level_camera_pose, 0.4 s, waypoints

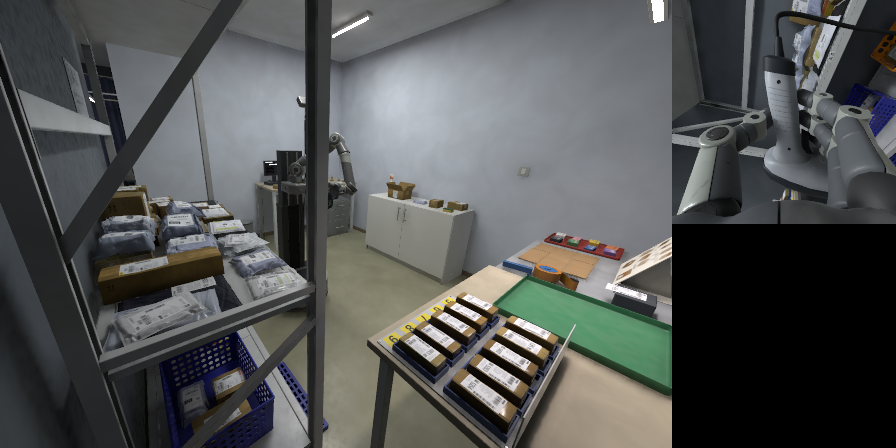R -92 302 1589, -76 0 -65, -12 98 14, 26, tips 0 -23 175, 30 23 180, 0 26 181, -30 48 178. Base. Camera 1434, 1 31 95, 100 -3 0
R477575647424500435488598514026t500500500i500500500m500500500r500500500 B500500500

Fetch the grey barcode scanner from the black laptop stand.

R477575647424500435488598514011t500512496i500489497m500488497 B612503530
